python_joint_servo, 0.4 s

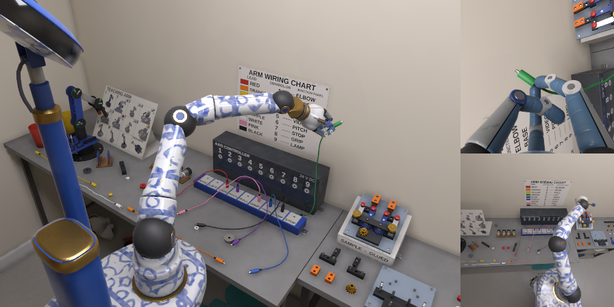R joints -34 50 -81 78 -111 -35 -2, 747 -173 1240, 76 -39 -52, -25 56 -79, 14, tips 0 28 101, 8 0 143, -9 1 143. Torso joints 570. Base. Camera -380 -597 1841, 67 52 -53, 62 -79 1
arm.servo_j([-0.597, 0.866, -1.411, 1.368, -1.931, -0.606, -0.035])
arm.gripper.move(0.014)
arm.move_thumb(0.000, 0.028, 0.101)
arm.move_index(0.008, 0.000, 0.143)
arm.move_middle(-0.009, 0.001, 0.143)
torso.move(0.570)
base.move(0.000, 0.000, 0.000)

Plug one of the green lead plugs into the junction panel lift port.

arm.servo_j([-0.594, 0.844, -1.390, 1.366, -1.925, -0.593, -0.116])
arm.gripper.move(0.000)
arm.move_thumb(0.000, 0.028, 0.100)
arm.move_index(-0.004, -0.001, 0.137)
arm.move_middle(0.004, -0.001, 0.137)
